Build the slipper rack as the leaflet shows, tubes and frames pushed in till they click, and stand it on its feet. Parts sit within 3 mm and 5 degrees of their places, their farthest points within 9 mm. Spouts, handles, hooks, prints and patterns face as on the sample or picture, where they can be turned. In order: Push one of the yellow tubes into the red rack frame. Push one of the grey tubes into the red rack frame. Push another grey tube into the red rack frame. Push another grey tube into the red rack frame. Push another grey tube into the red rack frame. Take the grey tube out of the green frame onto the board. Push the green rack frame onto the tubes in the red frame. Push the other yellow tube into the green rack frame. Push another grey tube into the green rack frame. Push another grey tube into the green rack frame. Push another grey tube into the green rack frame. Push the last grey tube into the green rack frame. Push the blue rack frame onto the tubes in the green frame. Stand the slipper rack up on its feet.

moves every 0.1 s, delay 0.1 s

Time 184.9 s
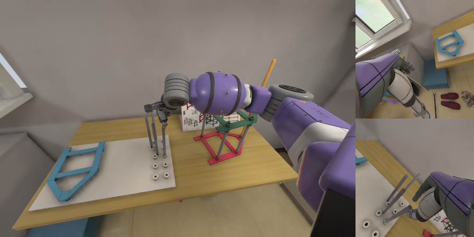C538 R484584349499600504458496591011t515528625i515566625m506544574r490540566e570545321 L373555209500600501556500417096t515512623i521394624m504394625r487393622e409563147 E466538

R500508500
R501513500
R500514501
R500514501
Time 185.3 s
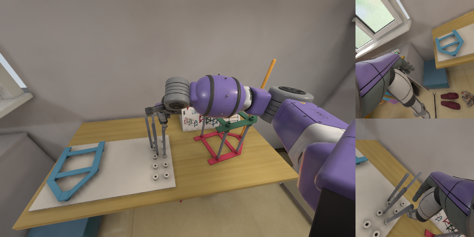C538 R484587349498600503458496591011t515528625i515566625m506544574r490540566e571546321 L373555209500600501556500417096t515512623i521394624m504394625r487393622e409563147 E466538

R500510500
R500505500
hold
hold
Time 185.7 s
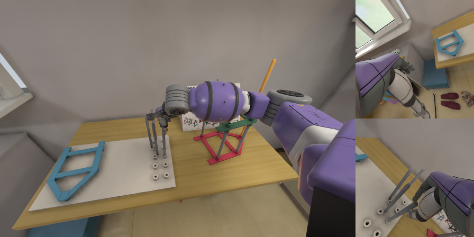C538 R484591349498600504458496591011t515528625i515566625m506544574r490540566e571548321 L373555209500600501556500417096t515512623i521394624m504394625r487393622e409563147 E466538

hold
Rt500505500i500496500
hold
Rt500505500i500496500
Rt500505500i501496500
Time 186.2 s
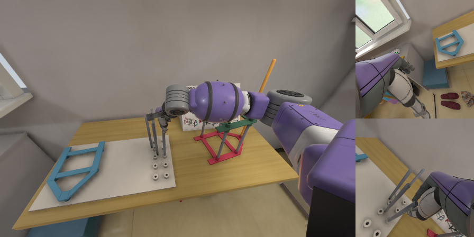C538 R484591349498600504458496591005t515533625i515562625m506544574r490540566e571548321 L373555209500600501556500417096t515512623i521394624m504394625r487393622e409563147 E466538

Rt500505500i501496500
Rt499505500i500496500
Rt500503499i500497499
Rt501507497i501493497m500500498r500500498
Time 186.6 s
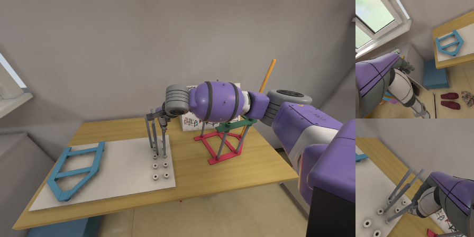C538 R484591349498600504458496591001t515536625i515561626m506544574r490540566e571548321 L373555209500600501556500417096t515512623i521394624m504394625r487393622e409563147 E466538

Rt502511496i502489496m500500497r500500497
Rt501511496m500500497
R500497500m500500497r500500497
R500491500m500500497r500500497
